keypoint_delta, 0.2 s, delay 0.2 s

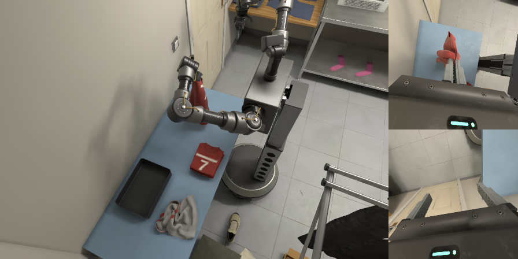R 259 1140 1503, 0 100 0, -41 0 -91, 110. L -57 1077 1011, 22 87 43, 89 0 -45, 3. Base. Camera 1573, -5 85 52, 100 6 0

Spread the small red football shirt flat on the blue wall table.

R500500500 L504501508491506494502502495 B500500500
